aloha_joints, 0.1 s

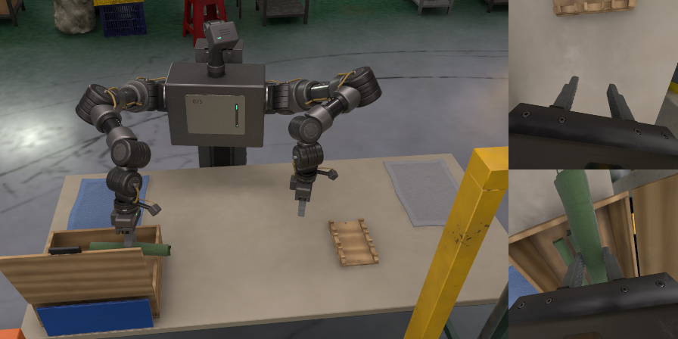R joints 119 13 -126 68 -64 24 55, 693 -203 194, 25 0 -97, 97 2 25, 32. L joints 132 37 -129 111 -68 26 59, 493 304 181, 0 0 -100, 99 -17 0, 50. Torso joints 641. Base. Camera 1642 156 1259, -78 -1 -63, -2 100 1
[2.299, 0.644, -2.244, 1.944, -1.185, 0.456, 1.023, 0.45, 2.072, 0.228, -2.194, 1.191, -1.119, 0.426, 0.965, 0.29, 0.641, 0.000, 0.000, 0.000]

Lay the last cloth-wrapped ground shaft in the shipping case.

[2.302, 0.647, -2.244, 1.949, -1.186, 0.455, 1.025, 0.45, 2.046, 0.256, -2.209, 1.070, -1.123, 0.462, 0.784, 0.00, 0.642, 0.000, 0.000, 0.000]
